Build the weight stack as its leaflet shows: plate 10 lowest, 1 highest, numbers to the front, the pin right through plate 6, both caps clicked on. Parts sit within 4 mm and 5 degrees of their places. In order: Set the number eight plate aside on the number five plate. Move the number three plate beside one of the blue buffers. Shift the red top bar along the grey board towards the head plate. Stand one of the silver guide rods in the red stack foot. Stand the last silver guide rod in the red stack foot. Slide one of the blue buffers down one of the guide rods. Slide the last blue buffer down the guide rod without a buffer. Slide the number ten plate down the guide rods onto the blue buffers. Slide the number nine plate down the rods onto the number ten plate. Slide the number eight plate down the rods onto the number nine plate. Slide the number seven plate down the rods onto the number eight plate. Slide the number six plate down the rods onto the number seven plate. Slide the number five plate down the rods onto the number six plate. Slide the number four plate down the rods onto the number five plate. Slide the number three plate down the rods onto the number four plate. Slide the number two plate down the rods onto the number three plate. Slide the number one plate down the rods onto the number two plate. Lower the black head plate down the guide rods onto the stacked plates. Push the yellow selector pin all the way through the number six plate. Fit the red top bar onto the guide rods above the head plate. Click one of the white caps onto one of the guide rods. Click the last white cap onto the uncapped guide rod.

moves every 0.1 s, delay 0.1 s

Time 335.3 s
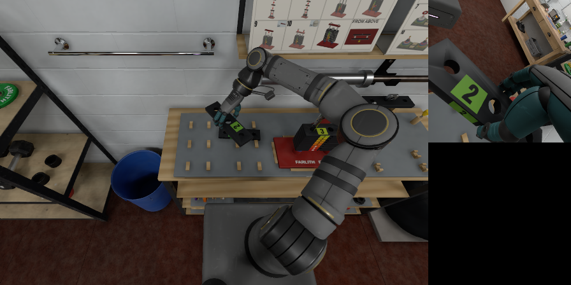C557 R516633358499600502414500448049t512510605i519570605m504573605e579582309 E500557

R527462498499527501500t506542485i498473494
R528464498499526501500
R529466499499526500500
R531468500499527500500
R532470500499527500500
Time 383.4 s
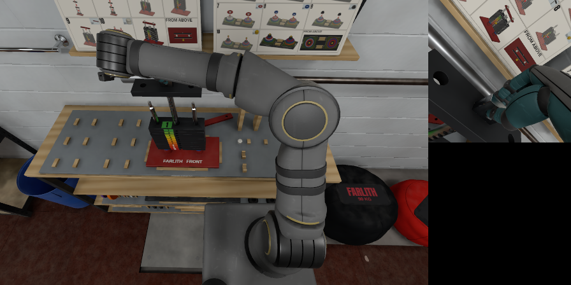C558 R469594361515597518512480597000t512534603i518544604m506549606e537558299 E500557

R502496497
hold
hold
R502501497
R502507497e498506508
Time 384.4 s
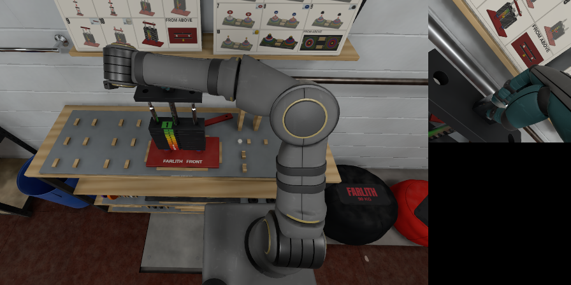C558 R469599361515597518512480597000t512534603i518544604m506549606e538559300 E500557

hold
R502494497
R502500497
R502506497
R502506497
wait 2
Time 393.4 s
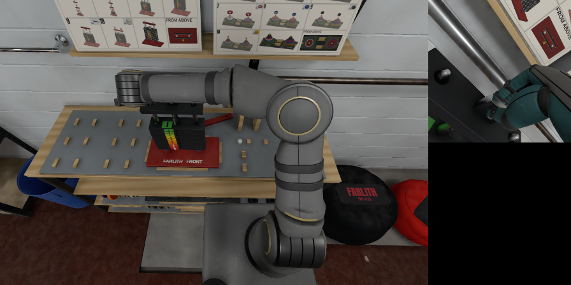C558 R470613361515597517513481597000t512534603i518543604m506549606e538561302 E500557

hold
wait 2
R502494499502500500500
R502490499503500500500
R502489499
R502490499
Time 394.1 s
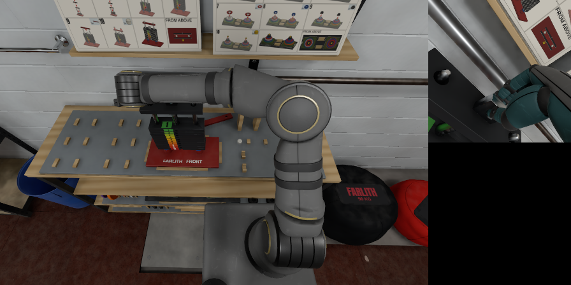C557 R469613361515597517513481597000t512534603i518544604m506549606e538561303 E500557

R502493498
R502497498
R502499498
R501499498
hold
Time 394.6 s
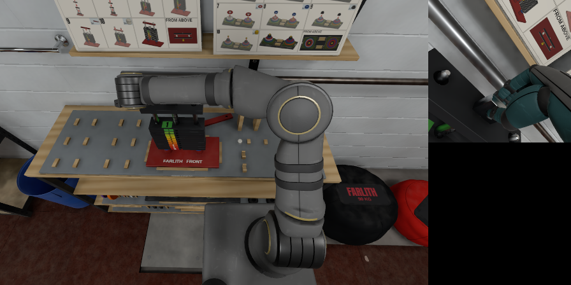C558 R469613361515597519513479597000t512534603i518543604m506549606e538561303 E500557

hold
hold
R502494498499499500500
R502490498497499500500
R502489498
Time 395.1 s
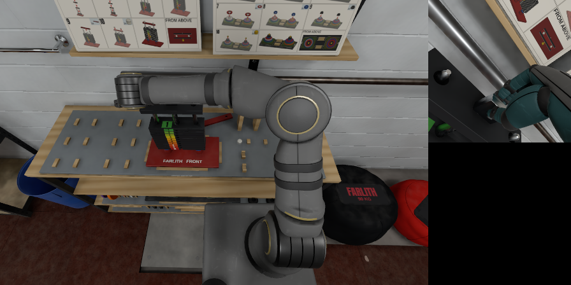C557 R469613361515597518513480597000t512534603i518543604m506549606e537561303 E500557

R502490497
R502493497
R502496497
R501499498
hold
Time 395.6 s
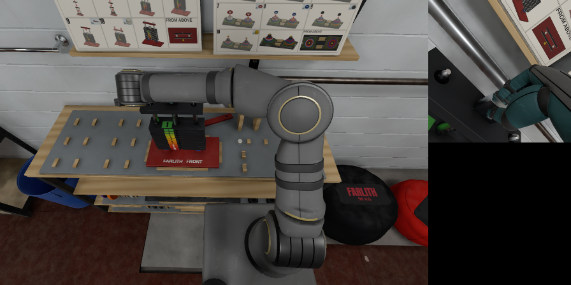C558 R470613361515597517512482598000t512534603i518543604m506549606e538561303 E500557

R501499498
hold
hold
R502498498
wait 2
R502495498
R502491498
R502489498
hold
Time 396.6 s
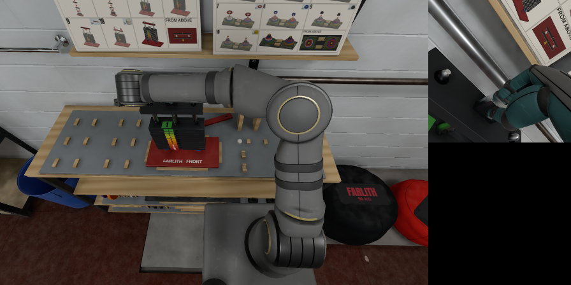C557 R469613361515598516512482598000t512534603i518543604m506549606e538561303 E500557

R501492498
R501496498
R501499498
R502499498
hold
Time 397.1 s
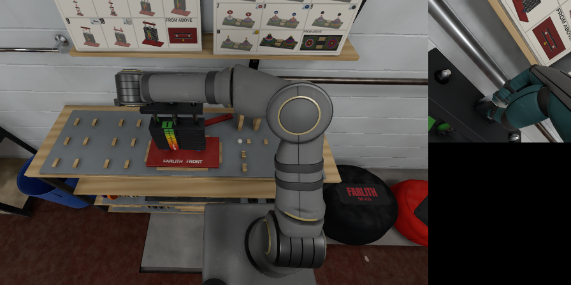C558 R469613361515597517512482598000t512534603i518544604m506549606e538561303 E500557

hold
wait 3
R501494498501500500500
R501490498
hold
hold
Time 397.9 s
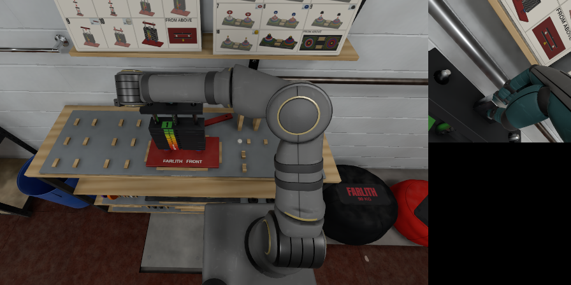C558 R469613361515597517512482598000t512534603i518543604m506549606e538561303 E500557

R502493498501500501500
R502497498
R502498498
R502498498
hold
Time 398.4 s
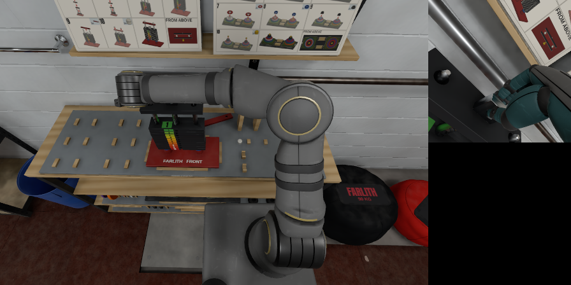C558 R469613361515597517512481597000t512534603i518544604m506549606e538561302 E500557

hold
R501495498
hold
hold
hold
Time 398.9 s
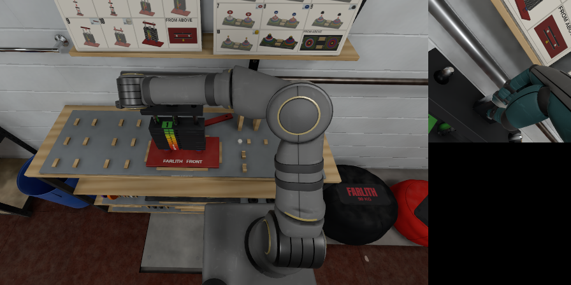C558 R470614361515597517512481597000t512534603i518543604m506549606e538561302 E500557

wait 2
R502500498e496507508
R502506498e496508510
R502507498e496508509
Re495505506
hold
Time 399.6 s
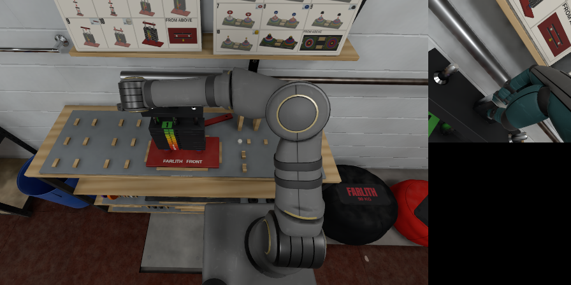C558 R469617361515597517512481597000t512534603i518544604m506549606e538562304 E500557

hold
hold
R501494498
R501490498
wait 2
R502493498
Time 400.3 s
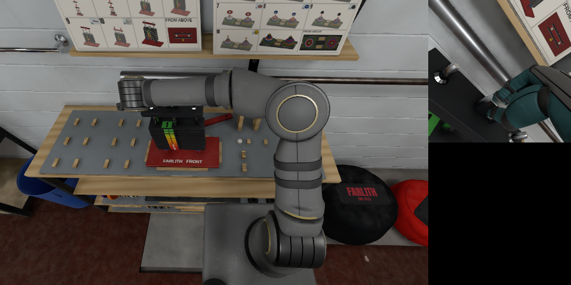C558 R469616361515597517512481597000t512534603i518543604m506549606e538562304 E500557

R502496497
R502498498
R502499498
hold
hold
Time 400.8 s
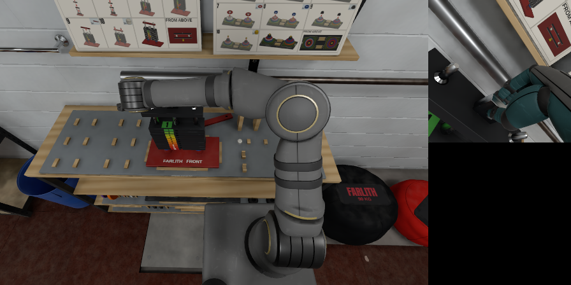C557 R469617361515597517512481597000t512534603i518544604m506549606e538562304 E500557

hold
R501494498
R501490498501500500500
hold
hold
R502493498
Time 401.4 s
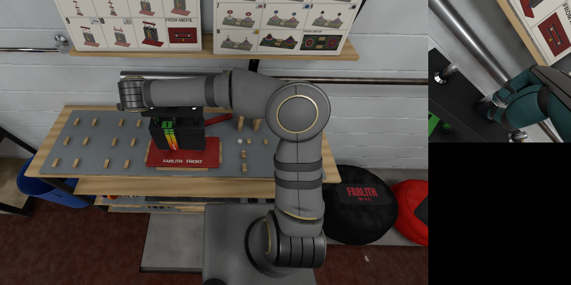C558 R469616361515597517512481597000t512534603i518543604m506549606e538562304 E500557

R502496498
R502498498
R501498498
hold
hold
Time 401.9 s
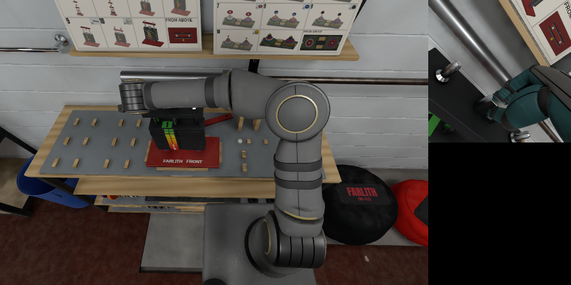C558 R470618361515597518512480597000t512534603i518543604m506549606e538562304 E500557

hold
hold
R502500498
R502506498
R502507497
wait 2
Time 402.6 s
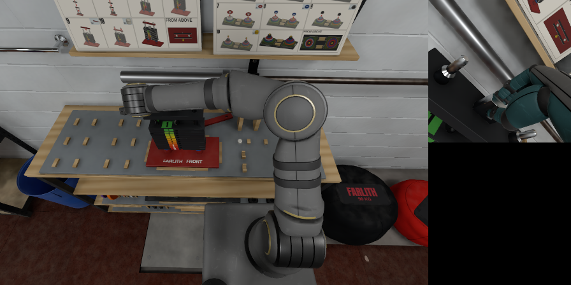C558 R470620361515597518512480597000t512534603i518543604m506549606e537562304 E500557

hold
R501498499
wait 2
R502494499
R502490499
hold
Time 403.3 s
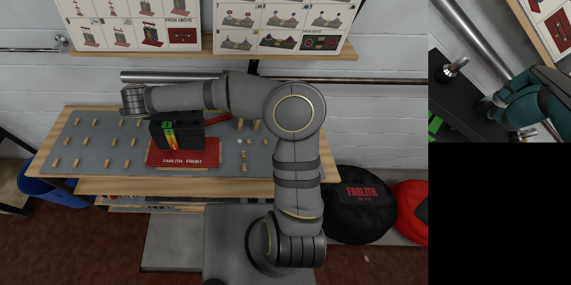C557 R469621361515597518512480597000t512534603i518543604m506549606e537563305 E500557

hold
R501493498
R501496497
R501498497
hold
R502498498
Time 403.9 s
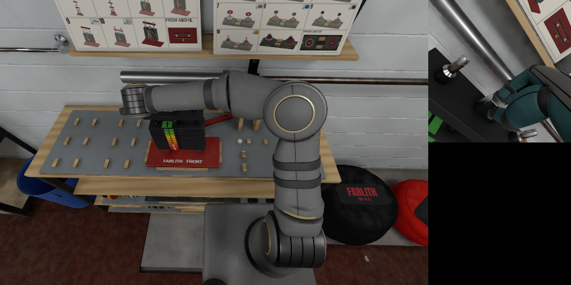C558 R469620361515597518512480597000t512534603i518543604m506549606e537562304 E500557

R502498499
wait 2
R501493498
R501490498
R501489498
R502490498
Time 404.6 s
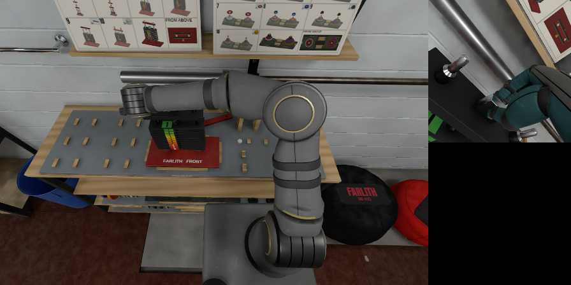C558 R469620361515597518512480597000t512534603i518543604m506549606e537562304 E500557

R502493498
R502497498
R501498498
R501498498
hold
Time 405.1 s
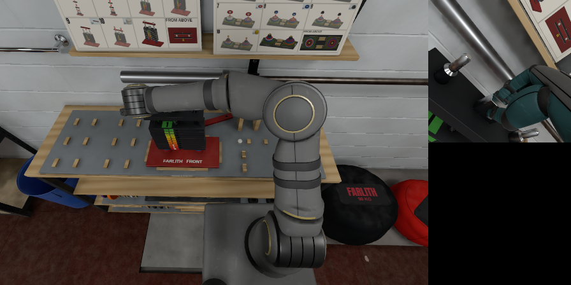C558 R470621361515597518512480597000t512534603i518543604m506549606e537562304 E500557

hold
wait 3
R502500497e497507508
R502506497e496509510
R502507497e496508509
R501502498e495506506
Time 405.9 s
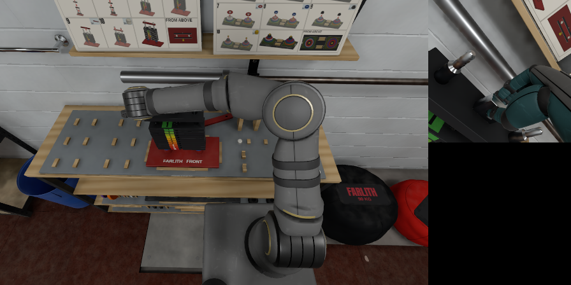C558 R470623361515597518512480597000t512534603i518543604m506549606e537563305 E500557

Re495504503
hold
hold
hold
R502494498499500500500
R502490498
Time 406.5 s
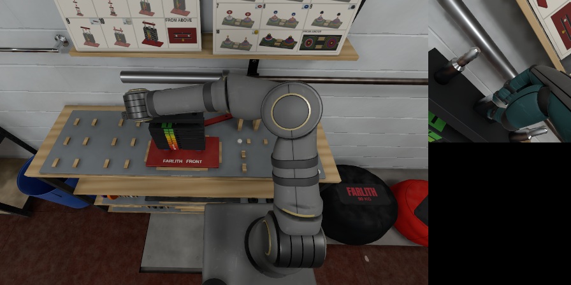C557 R469624361515597518512480597000t512535603i518544604m506549606e537564307 E500557

hold
hold
R501493497
R501496497
R501498498
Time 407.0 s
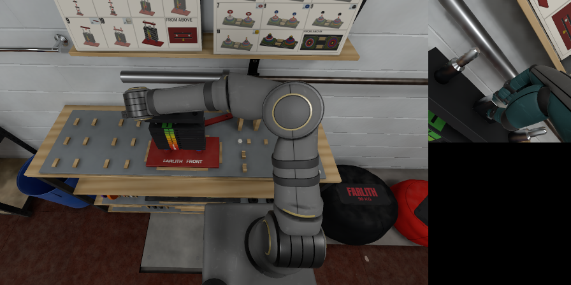C558 R470624361515597517512481597000t512534603i518543604m506549606e537564306 E500557

hold
hold
R502499498
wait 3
R501494499501500500500
R501490499
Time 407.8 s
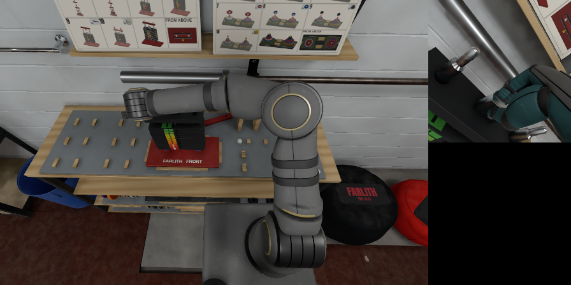C557 R469624361515597517513481597000t512535603i518544604m506549606e537564306 E500557

hold
hold
R502493498
R502496498501500501500
R502498498
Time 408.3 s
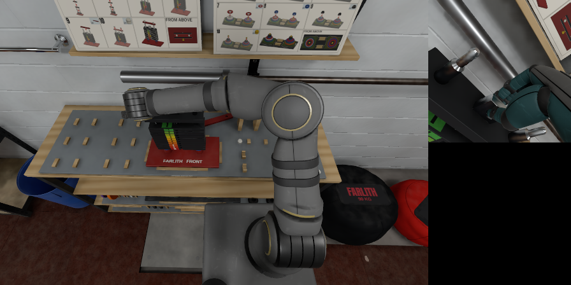C558 R470624361515597517512481597000t512534603i518543604m506549606e537563306 E500557

R501498498
R501498498
hold
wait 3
R502493498500500500500
R502490498499500500500
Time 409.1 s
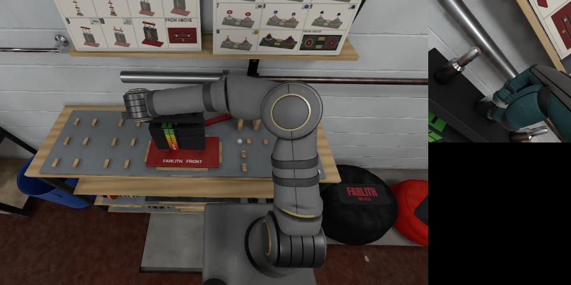C557 R469624361515597518513481597000t512535603i518544604m506549606e537564306 E500557

R502489498
R501490498
R501493498
R501496497
R501498498
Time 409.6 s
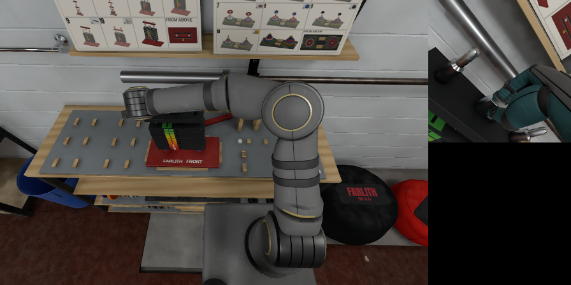C558 R470624361515598516513482598000t512534603i518543604m506549606e537563305 E500557

R502499498
hold
hold
hold
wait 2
R501494499501500500500
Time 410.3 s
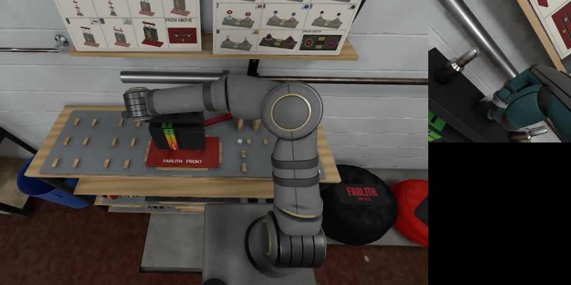C557 R469624361515598516513482597000t512535603i518544604m506549606e537564306 E500557

R501490499502500500500
hold
hold
R502493498
R502497498
R501498498
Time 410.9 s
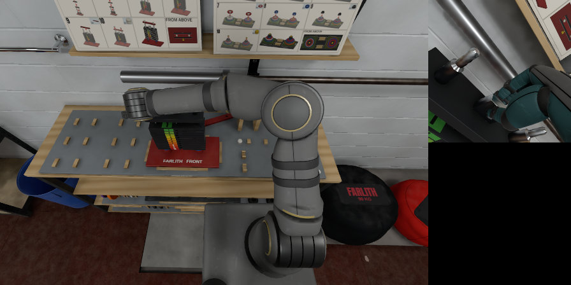C558 R470624361515597518513480597000t512534603i518543604m506549606e537563305 E500557

R501498498
hold
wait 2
R501494498499500501500
R501490498498500501500
hold
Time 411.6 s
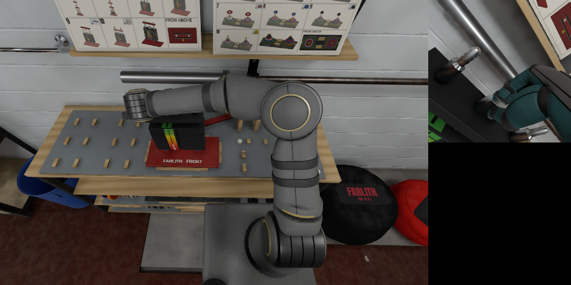C557 R469624361515597518513480597000t512535603i518543604m506549606e536563306 E500557

hold
R502493497
R502496497500500500500
R502498497
R501499498
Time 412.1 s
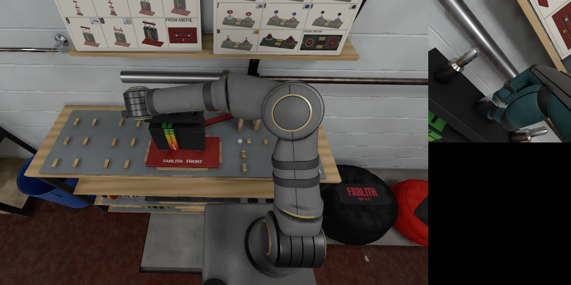C558 R469624361514598516513482598000t512534603i518543604m506549606e537563305 E500557

hold
hold
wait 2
R502494499502500500500
R502491499503500500500
R502490499
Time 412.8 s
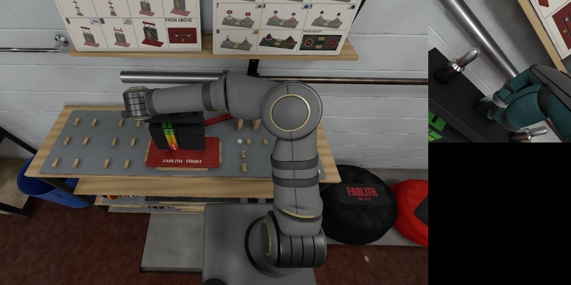C557 R469624361515598516513482598000t512535603i518544604m506549606e536563306 E500557

Re498503504
R502493498
R501497498
R502499498
R501498498
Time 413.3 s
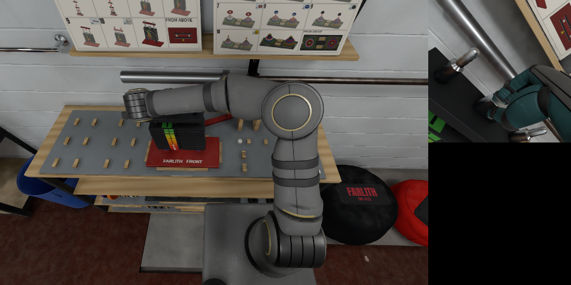C558 R470624361515597518513480597000t512534603i518543604m506549606e537564306 E500557

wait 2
R502498499
hold
R502495499499500500500
R501491498497500501500
R501490498
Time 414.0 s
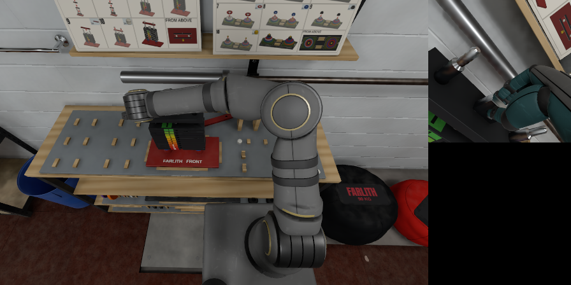C557 R469624361515597518513480597000t512535603i518543604m506549606e537564306 E500557

hold
R501492497
R502495497
R502498498500500500500
R502498498
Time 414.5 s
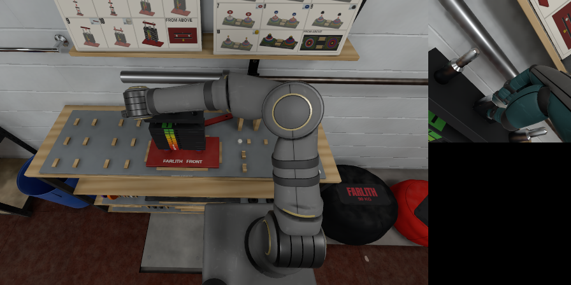C558 R469624361514598516513482598000t512534603i518543604m506549606e537564306 E500557

R501499498
hold
hold
hold
R502494499502500500500
R502491499504500500500
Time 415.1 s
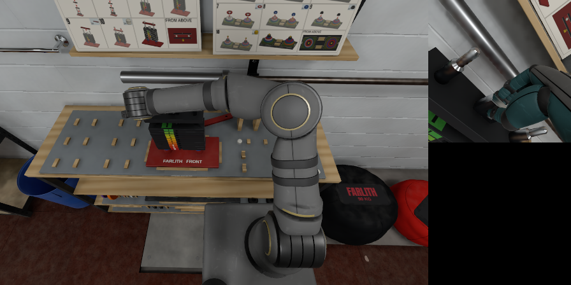C557 R469624361515598516513482598000t512535603i518544604m506549606e537564307 E500557

R502490499
hold
R502493499
R501497498
R501498498
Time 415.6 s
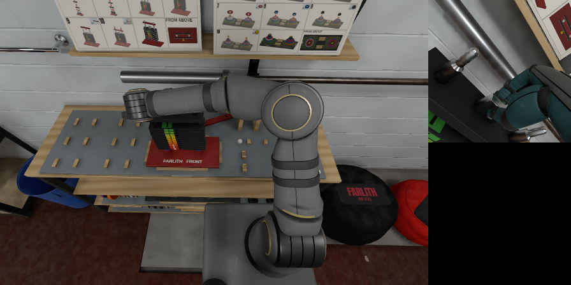C558 R470624361515597518513480597000t512534603i518543604m506549606e537563305 E500557

R501498498
hold
hold
R501494498498500500500
R501490498496499501500
hold
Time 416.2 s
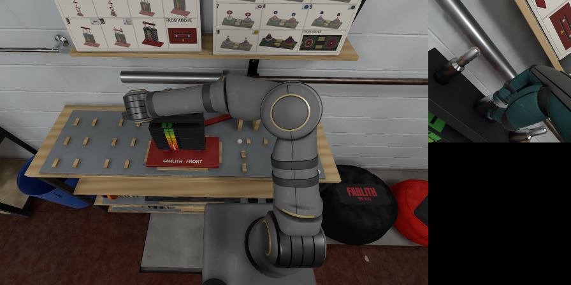C557 R469624362515597518513480597000t512535603i518543604m506549606e536564306 E500557

hold
R502493497
R502497497500500500500
R502499498
hold
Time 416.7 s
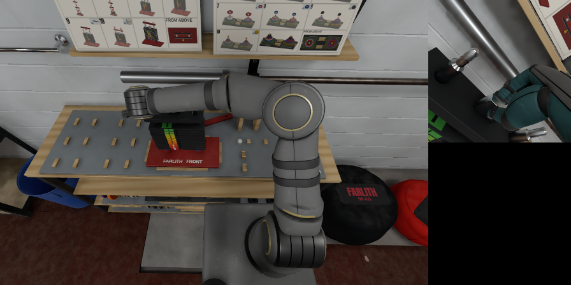C558 R470624361514598515512483598000t512534603i518544604m506549606e537563306 E500557

hold
R501498498
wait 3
R502494499502500500500
R502491499505500500500
R502490499
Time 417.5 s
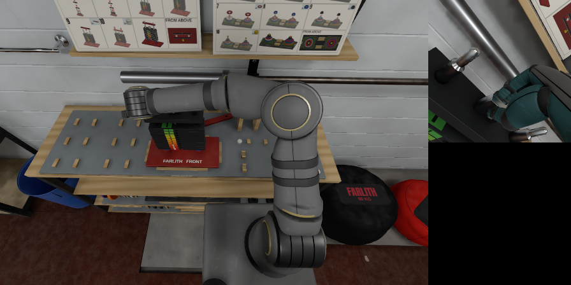C557 R469624361515598516512483598000t512535603i518544604m506549606e537564306 E500557

hold
R501493498
R501496498
R501498498
R501498498
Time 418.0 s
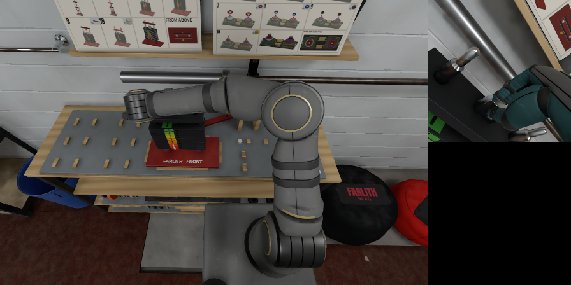C558 R470624361515597519512479597000t512534603i518543604m506549606e537563305 E500557

hold
hold
hold
R502494499498500500500
R502490499495500500500
R502489499
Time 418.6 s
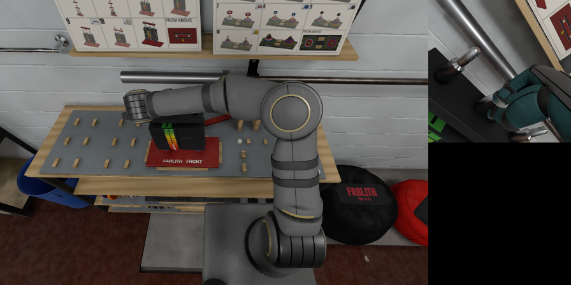C557 R469624362515597518512480597000t512534603i518543604m506549606e536563305 E500557

R501490498497500501500
R501493497
R501497497
R502499497e497507507
R501498498e497507507
